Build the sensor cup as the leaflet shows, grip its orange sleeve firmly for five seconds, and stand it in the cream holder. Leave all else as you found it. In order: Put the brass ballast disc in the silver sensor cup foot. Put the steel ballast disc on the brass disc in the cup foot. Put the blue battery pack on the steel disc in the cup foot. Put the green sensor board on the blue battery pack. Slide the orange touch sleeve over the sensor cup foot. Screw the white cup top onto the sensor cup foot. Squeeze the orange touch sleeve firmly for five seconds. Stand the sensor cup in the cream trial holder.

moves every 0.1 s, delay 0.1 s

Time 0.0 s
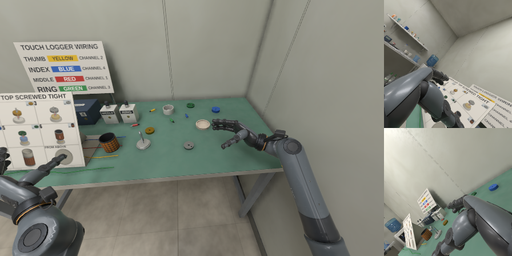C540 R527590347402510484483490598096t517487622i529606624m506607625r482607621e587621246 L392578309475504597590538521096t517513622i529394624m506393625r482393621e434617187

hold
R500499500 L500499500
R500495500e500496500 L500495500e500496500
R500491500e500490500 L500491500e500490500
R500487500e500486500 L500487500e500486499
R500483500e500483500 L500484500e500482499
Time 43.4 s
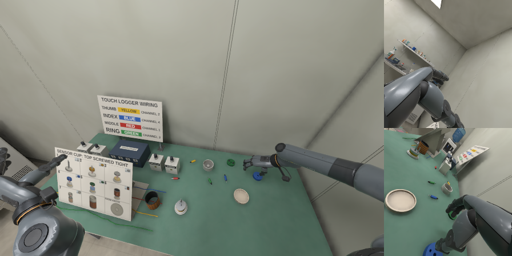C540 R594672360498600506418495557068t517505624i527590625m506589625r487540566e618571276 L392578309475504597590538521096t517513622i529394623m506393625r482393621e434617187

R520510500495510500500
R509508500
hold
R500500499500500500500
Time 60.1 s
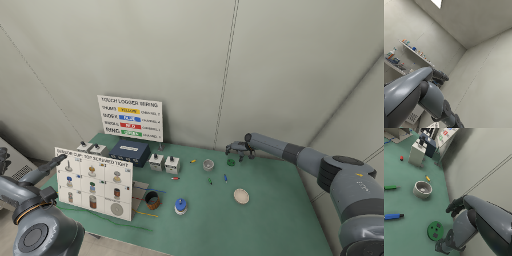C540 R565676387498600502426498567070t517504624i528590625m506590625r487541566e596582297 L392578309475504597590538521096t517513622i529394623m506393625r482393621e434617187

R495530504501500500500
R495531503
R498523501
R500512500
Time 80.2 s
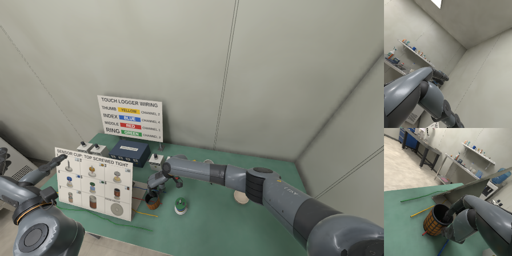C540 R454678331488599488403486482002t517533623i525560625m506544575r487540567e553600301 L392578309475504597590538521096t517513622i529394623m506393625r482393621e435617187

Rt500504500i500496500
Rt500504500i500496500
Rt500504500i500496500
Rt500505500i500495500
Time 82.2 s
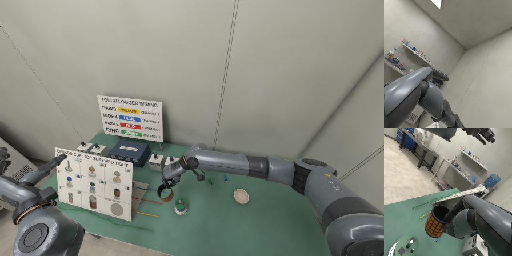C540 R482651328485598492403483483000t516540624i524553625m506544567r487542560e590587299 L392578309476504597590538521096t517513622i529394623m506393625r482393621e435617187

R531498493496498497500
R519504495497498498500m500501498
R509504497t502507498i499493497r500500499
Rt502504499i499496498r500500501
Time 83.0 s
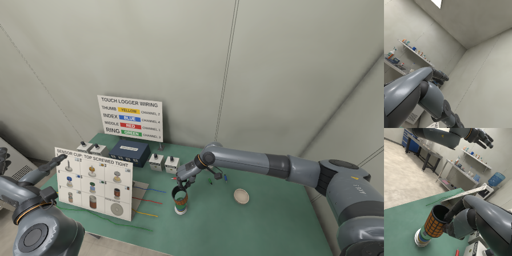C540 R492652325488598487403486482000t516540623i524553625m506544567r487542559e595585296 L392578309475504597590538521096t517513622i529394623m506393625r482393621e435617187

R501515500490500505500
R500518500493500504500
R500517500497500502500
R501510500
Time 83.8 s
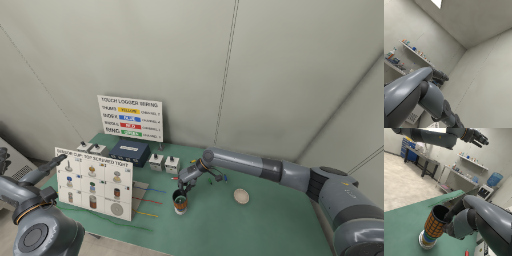C540 R492659325482596477404478483000t516540623i524553625m506544568r487541560e592591295 L392578309475504597590538521096t517513622i529394623m506393625r482393621e435617187

R501516500500500502500
R501519500
R500519500500500501500
R500519500
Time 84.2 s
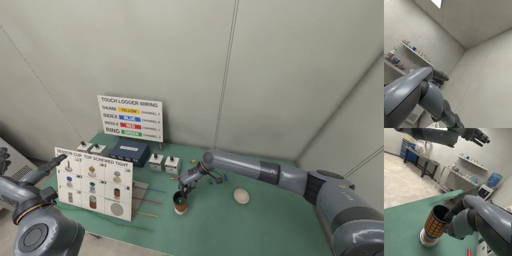C540 R492666325480595477404476483000t516540623i524553625m506544568r487541560e590595293 L392578309475504597590538521096t517513622i529394623m506393625r482393621e435617187

R500518500
R500515500e494504501
R500512500
R501507502
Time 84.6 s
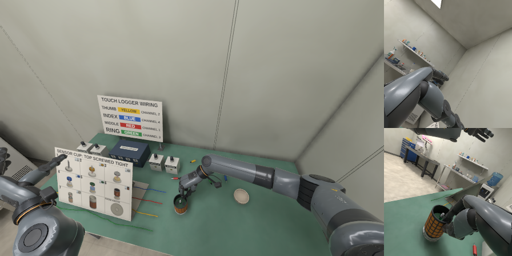C540 R492673325480595477404476483000t516540623i524553625m506544568r487541560e587598293 L392578309475504597590538521096t517513622i529394623m506393625r482393621e435617187

R501504503
R498501502
R497500499
R497500497
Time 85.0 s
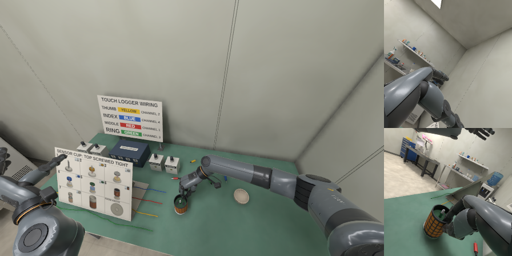C540 R491675326480595477404476483000t516540623i524553625m506544568r487541560e586598293 L392578309475504597590538521096t517513622i529394623m506393625r482393621e435617187

R499500496
R501500496
R503500497
R504500499
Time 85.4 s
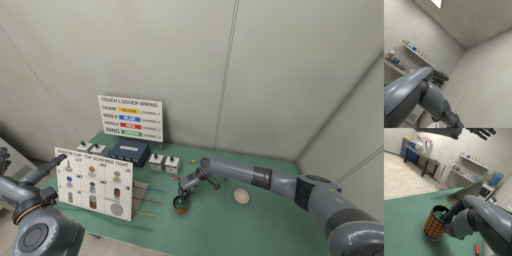C540 R492675324480595477404476483000t516540623i524553625m506544568r487541560e587598293 L392578309475504597590538521096t517513622i529394623m506393625r482393621e435617187

R504500501
R503500503
R502500504
R499500504
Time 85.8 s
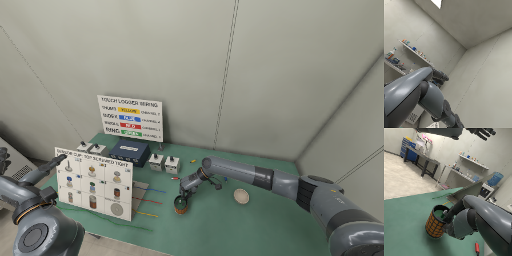C540 R493675325480595477404476484000t516540623i524553625m506544568r487541560e587598293 L392578309475504597590538521096t517513622i529394623m506393625r482393621e435617187

R497500503
R497500500
R499500497t502503500i500496499m500500501r500500501
R500500497t501501500i500499500
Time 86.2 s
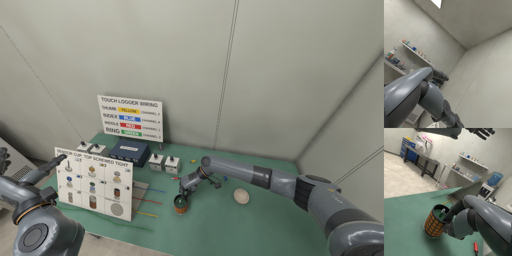C540 R492675325480595477404476483000t516540623i524553625m506544568r487541560e586598293 L392578309475504597590538521096t517513622i529394623m506393625r482393621e435617187

Rt500499500i500501500m500500499r500500499
Rm500500499r500500499
Rt500498499i500502499
Rt500497500i500502500
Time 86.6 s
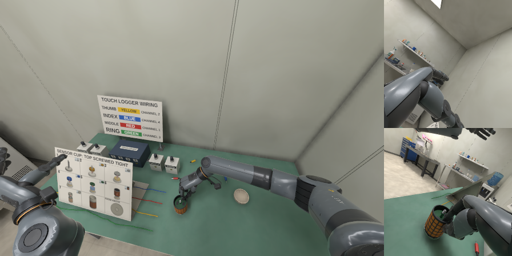C540 R492675325480595477404476483000t516539624i524555625m506544567r487541560e586598293 L392578309475504597590538521096t517513622i529394623m506393625r482393621e435617187

Rt500496500i500504500
Ri500502500
Ri500502500m500500503r500499503
Rm500500505r500499505
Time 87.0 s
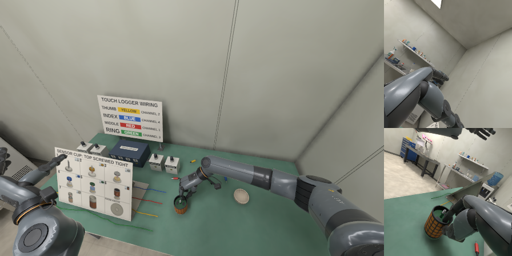C540 R492675325480595477404476483000t516535623i524558625m506544567r487541560e586598293 L392578309475504597590538521096t517513622i529394623m506393625r482393621e435617187

Rt501499500m500500506r500499505
Rr500500504
Rm500500503
hold
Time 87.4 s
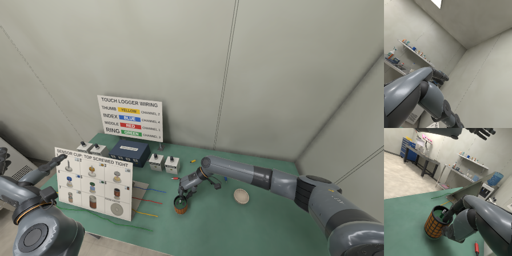C540 R492675325480595477404476483001t517534623i525559625m506544574r487540566e586598293 L392578309475504597590538521096t517513622i529394623m506393625r482393621e435617187

hold
R500488499
R500476499
R500472500
R500474500e509487504
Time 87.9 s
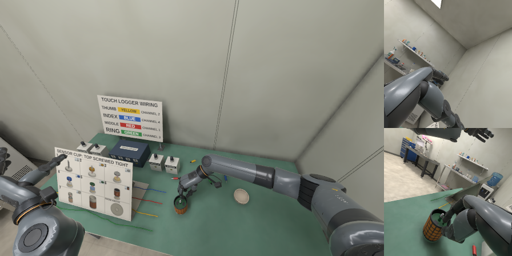C540 R492669325480595477404476483001t517534623i525559625m506544575r487540566e590595293 L392578309475504597590538521096t517513622i529394623m506393625r482393621e435617187

R500484500e506490504
hold
hold
hold
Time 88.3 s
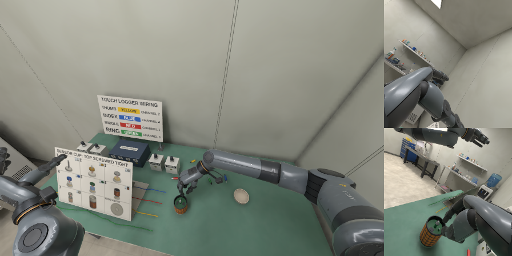C540 R492663325480595477404476483001t517534623i525559625m506544575r487540566e591592294 L392578309475504597590538521096t517513622i529394623m506393625r482393621e435617187

Ri500501500
Rt500495501i501507502m500500504
Rt499481503i502522503m500502520
Rt500468502i503532502m500523541
Rt500460498i503533499m500555544
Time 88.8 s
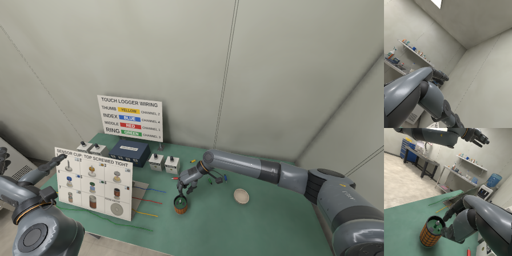C540 R492663325480595477404476483029t516517626i526579628m506546596r487540566e591592294 L392578309475504597590538521096t517513622i529394623m506393625r482393621e435617187

Rt501470496i503526496m500554529
R500499500t500482496i502516496m500541509
Rm500519500
Rm500509499
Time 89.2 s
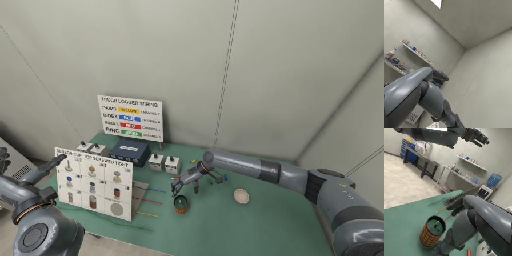C540 R492663325480595477404476483096t517489622i529604624m506601625r487540566e591592294 L392578309475504597590538521096t517513622i529394623m506393625r482393621e435617187

hold
R501500502501501500500t500502501i500497501m500498500
R506498511505502499500t500508502i499495501m500491500
R513495521510504498500t500510502m500495500
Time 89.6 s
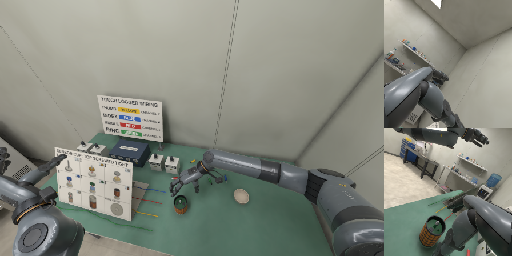C540 R493663327481596481404477484096t517489622i529603624m506604625r487540566e592592294 L392578309475504597590538521096t517513622i529394623m506393625r482393621e435617187

R518495529514506498500t500506501i499494500m500496500
R521497534516507497500m500496500
R524500538515509497500m500496500
R527503541513511497500i500499500
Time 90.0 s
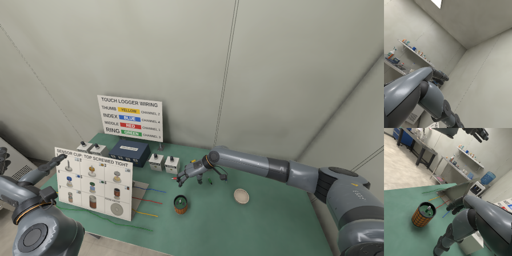C540 R502662343484599504402484491086t517495623i528597625m506597625r487540566e598588293 L392578309475504597590538521096t517513622i529394623m506393625r482393621e434617187

R529507543509512497500
R528509543505513497500
R527510544499514496500e491498509
R524509544495515496500t500503501i500497501m500497500r500500499e484498514
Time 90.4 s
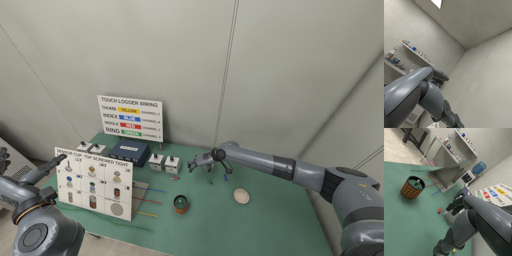C540 R513665360490598514401489507085t517496624i528596625m506597625r487540566e597587294 L392578309475504597590538521096t517513622i529394623m506393625r482393621e434617187

R522508543492515495500t500502500i500500501m500500499r500500501e479499516
R519508538490514495500t500501500i500501500m500501500e474500518
R514512528493510496500r500500501
R509515517496506497500i500500499
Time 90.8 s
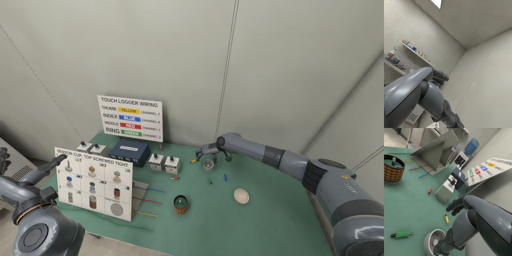C540 R523669377498600502404497529083t517497624i528596625m506597624r487540567e586588301 L392578309475504597590538521096t517513622i529394623m506393625r482393621e435617187

R505510508498503498500
hold
hold
hold
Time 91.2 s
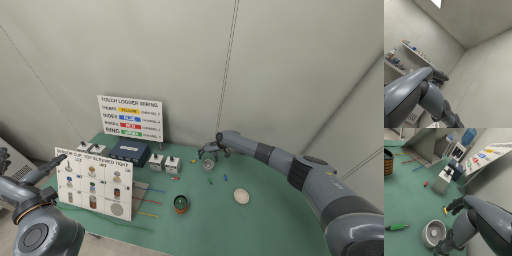C540 R525672381500600500405500532083t517497624i528596624m506597625r487540567e583588302 L392578309475504597590538521096t517513622i529394623m506393625r482393621e435617187

R500513498
R500526498501500501500
R500529498
R501525499
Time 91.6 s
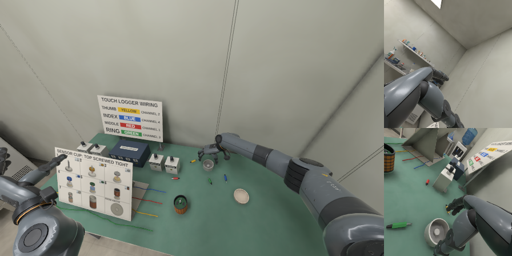C540 R525680380499600500405499532083t517497624i528596624m506597625r487540567e578593301 L392578309475504597590538521096t517513622i529394623m506393625r482393621e435617187

R500519500
R500514500
R500507500
hold
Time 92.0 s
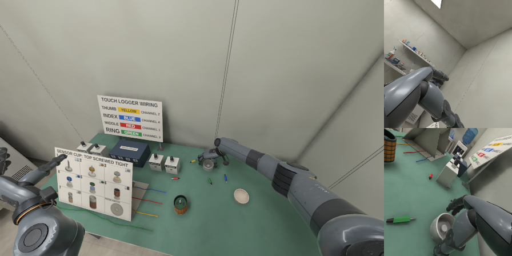C540 R525688380499600500405499532083t517497624i528596624m506597625r487540567e572596302 L392578309475504597590538521096t517513622i529394623m506393625r482393621e435617187

R500500500
Rt500502500i500496500m500497500
Rt500504500i499494500m500495500
Ri499494500m500495500
Rt500504500i499494500m500495500
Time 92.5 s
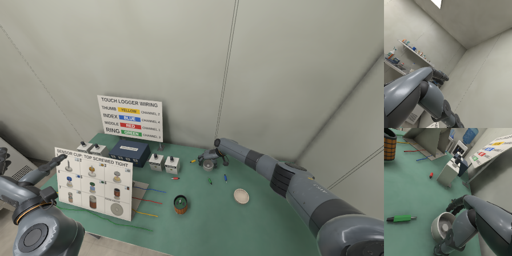C540 R525688380499600501405499532075t517500624i528591624m506593625r487540567e572596302 L392578309475504597590538521096t517513622i529394623m506393625r482393621e435617187

Rt500504500i499494500m500495500
Ri499494500m500495500
Rt500504500i499494500m500495500
Ri499495500m500495500
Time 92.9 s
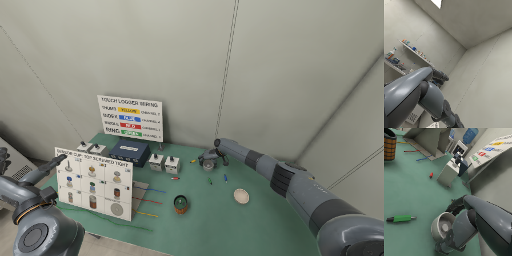C540 R525688380499600501405499532066t517504624i527584624m506588625r487540567e572596302 L392578309475504597590538521096t517513622i529394623m506393625r482393621e435617187

Rt500504500i499495500m500495500
Rt500499500i500500501m500495500
Rm500495500
Rt500503500i500498500m500499500
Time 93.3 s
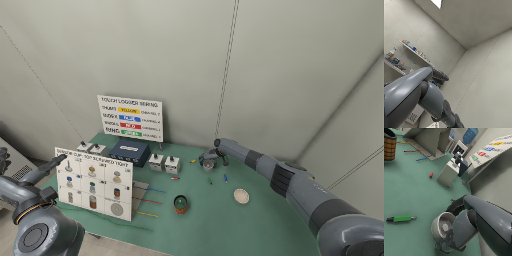C540 R525688380499600501405499532062t517504624i527582625m506582625r487540567e572596302 L392578309475504597590538521096t517513622i529394623m506393625r482393621e435617187

Rt500513500i500494499m500497499r500500498
Rt501521499i499490499m500494499r500500497
Rt501522499i499490499m500491498
Rt501521498i499489499m500490498r500500497
Rm500489498r500500497
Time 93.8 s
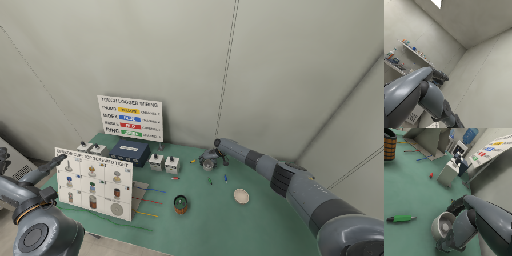C540 R525688380499600501405499532058t516507624i527581625m506582624r487540564e572596302 L392578309475504597590538521096t517513622i529394623m506393625r482393621e435617187

Rr500500497
Rr500500497
R500497500
R500485500t502521499r500500497
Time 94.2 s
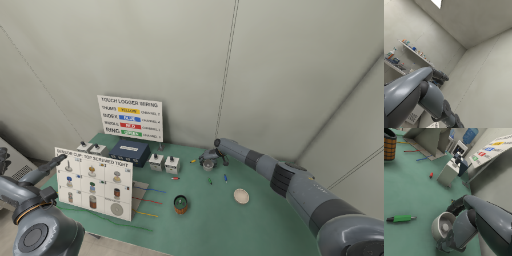C540 R525687380499600501405499532058t516507624i527581625m506582625r487541560e573595302 L392578309475504597590538521096t517513622i529394623m506393625r482393621e435617187

R498473498501499500500e526487499
R492472487505494501500e535487494
R485476476510489503500m500490498r500501498e536492487
R481481470512487504500e532495484
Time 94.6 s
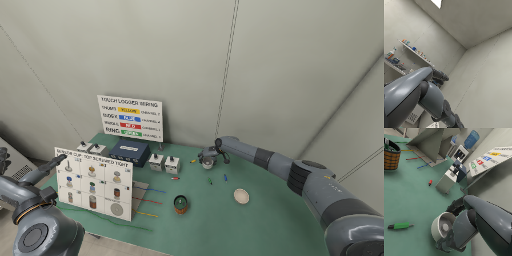C540 R520675373496599511402494521058t516507624i527581625m506582624r487541557e587591298 L392578309475504597590538521096t517513622i529394623m506393625r482393621e434617187

R480482469512486503500
R478483466512485502500t503521498r500502499
R477482464511486502500
R475481460508487501500
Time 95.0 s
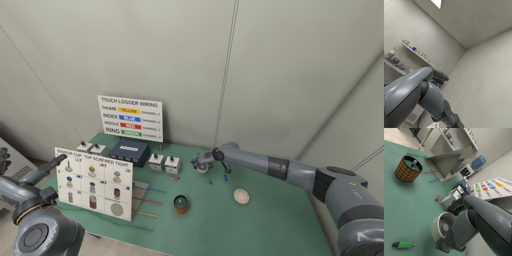C540 R512668361490596526401490501058t517507624i527581625m506582624r486543556e598588292 L392578309475504597590538521096t517513622i529394623m506393625r482393621e435617187

R475480457505488500500
R474481456500489499500
R474484456496490498500
R472488458492490495500
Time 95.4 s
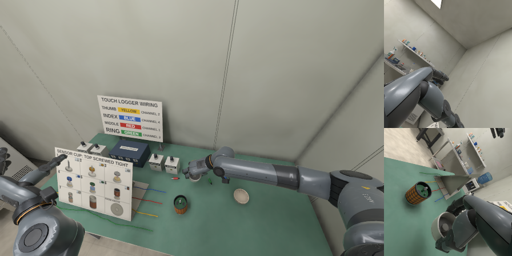C540 R500660341488596526402492484058t518507624i527581625m506582624r486543556e601587290 L392578309475504597590538521096t517513622i529394623m506393625r482393621e435617187

R471491460489489493500
R472494462487489492500
R474497465487490492500
R480502473489492493500
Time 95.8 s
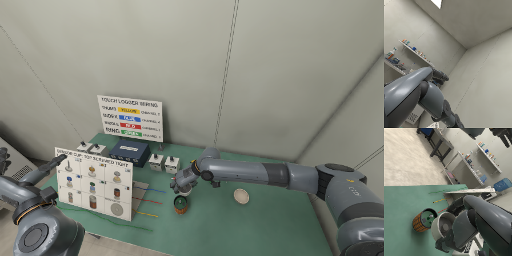C540 R488657322497600505405499468058t518507624i527581625m506582624r486543556e592588297 L392578309475504597590538521096t517513622i529394623m506393625r482393621e435617187

R486506482492494495500t501521498
R493505491
R498501497
R501500499499500501500
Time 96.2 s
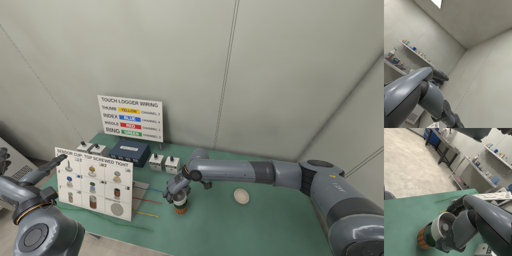C540 R485659318501600500407501464058t517507624i527581625m506582624r486543556e587589299 L392578309475504597590538521096t517513622i529394623m506393625r482393621e435617187

hold
hold
hold
R500502501
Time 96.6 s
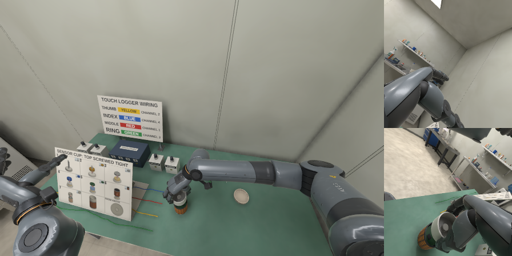C540 R485659318500600500407500464058t517507624i527581625m506582624r486543556e587589299 L392578309475504597590538521096t517513622i529394623m506393625r482393621e435617187

R500504500
R501505500
R501506500
R500506499
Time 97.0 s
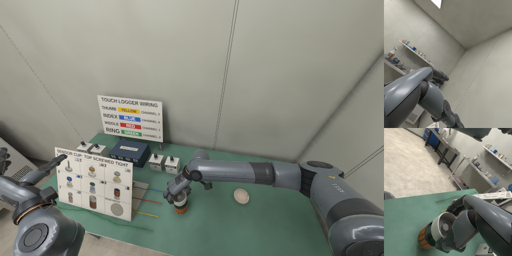C540 R486662318500600500407500464058t517507624i527581625m506582624r486543556e587590299 L392578309475504597590538521096t517513622i529394623m506393625r482393621e435617187

R500505499
R501505500
R501506500
R501506499
